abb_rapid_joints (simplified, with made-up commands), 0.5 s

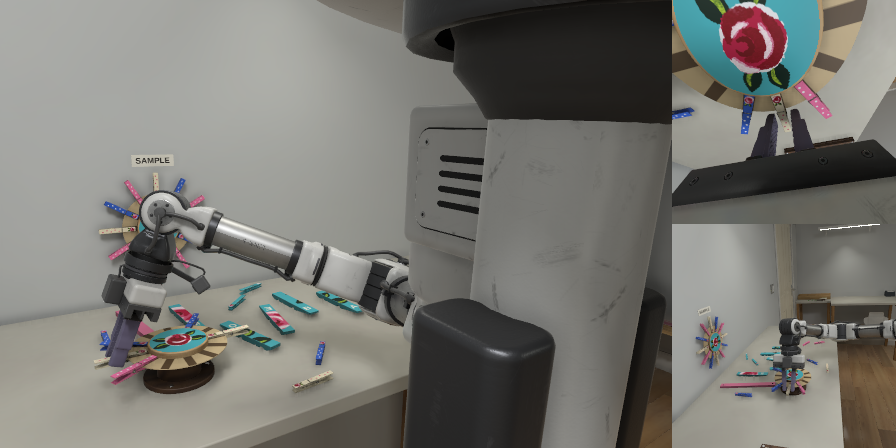R joints 34 75 -72 99 -92 91 153, 746 197 62, 0 37 -93, -100 0 0, 20. Torso joints 616. Base. Camera 33 285 398, 81 -54 -20, -55 -83 2
MoveAbsJ [33.8,74.8,-71.7,99.2,-92.2,90.7,152.7], v10, fine, tool0;
g_MoveTo 20.0;
Set_torso [616.4];
Set_base [0.0,0.0,0.0];

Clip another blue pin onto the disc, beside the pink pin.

MoveAbsJ [31.8,79.1,-70.9,96.5,-92.7,92.0,142.6], v40, fine, tool0;
g_MoveTo 20.3;
Set_base [0.0,0.1,0.0];
